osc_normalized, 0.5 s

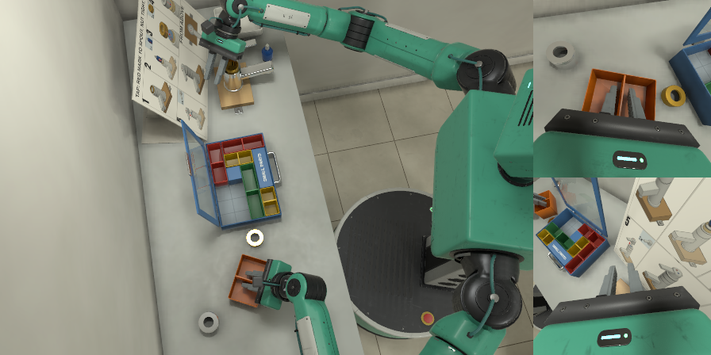R 733 -266 151, 22 67 -71, 95 -32 0, 21. L 551 243 37, 67 -10 -74, -14 -99 0, 21. Base. Camera 483 397 1296, 5 -33 -94, -99 -15 0

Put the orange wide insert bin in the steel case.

[0.000, 0.000, 0.000, 0.000, 0.000, 0.000, 0.62, 0.000, 0.000, -0.006, 0.001, 0.001, -0.014, 1.00, 0.000, 0.000, 0.000]
